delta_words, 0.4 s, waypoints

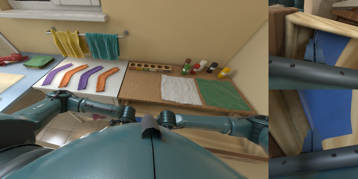R 144 582 151, 1 100 0, 15 -1 99, 2. L -25 580 169, 1 100 0, 14 0 99, 2. Base. Camera 1271, 0 76 65, 100 0 0

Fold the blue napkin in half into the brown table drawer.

R right 0 tipaway 0 open 20 L right 0 tipaway 0 open 18 B500500500
